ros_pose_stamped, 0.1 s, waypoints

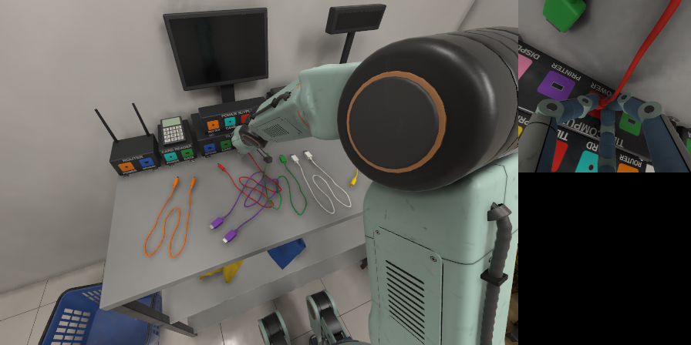R 637 40 39, 70 -1 -71, 1 100 0, 5, tips 0 -15 145, 9 5 145, -2 6 144. Base. Head -21 47. Camera 89 182 491, 64 -24 -73, -35 -94 0
pose: {position: {x: 0.6370, y: 0.0403, z: 0.0389}, orientation: {x: 0.003, y: 0.926, z: -0.003, w: 0.378}}
gripper: {position: 0.0047}
thumb: {thumb_x: 0.0000, thumb_y: -0.0150, thumb_z: 0.1454}
index: {index_x: 0.0088, index_y: 0.0048, index_z: 0.1451}
middle: {middle_x: -0.0016, middle_y: 0.0058, middle_z: 0.1435}
base: {forward: 0.0000, left: 0.0000, turn_left: 0.000}
head: {pan: -0.360, tilt: 0.820}

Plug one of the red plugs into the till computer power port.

pose: {position: {x: 0.6377, y: 0.0420, z: 0.0389}, orientation: {x: 0.003, y: 0.925, z: -0.001, w: 0.380}}
gripper: {position: 0.0445}
thumb: {thumb_x: 0.0010, thumb_y: 0.0240, thumb_z: 0.1144}
index: {index_x: -0.0312, index_y: -0.0212, index_z: 0.0971}
middle: {middle_x: 0.0334, middle_y: -0.0192, middle_z: 0.0965}
base: {forward: 0.0002, left: 0.0000, turn_left: 0.000}
head: {pan: -0.349, tilt: 0.820}
